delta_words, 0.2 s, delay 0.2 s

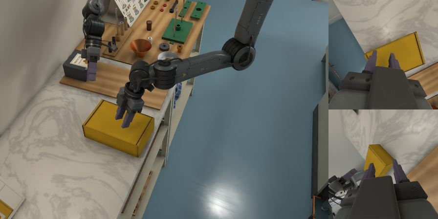R -256 925 964, -4 69 -72, -29 68 67, 52. L -106 908 730, -31 93 -21, -57 0 82, 36. Base. Camera 1078, 4 75 66, 100 -5 0

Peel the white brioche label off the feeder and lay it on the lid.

R right 13 up 5 away 58 tipnear 11 cw 26 tipright 5 L right 0 tipaway 0 B500500500
